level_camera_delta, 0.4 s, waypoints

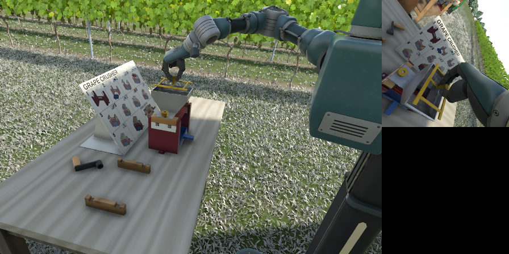R -45 263 867, 2 95 32, -99 -4 16, 7, tips 15 35 124, 24 55 125, 6 59 125, -10 43 56, -22 42 51. Base. Camera 1325, 4 48 88, 100 -8 0

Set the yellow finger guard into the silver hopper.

R499510500500499500493t500511496i499495498m500494498r500499500l501499500 B500500500
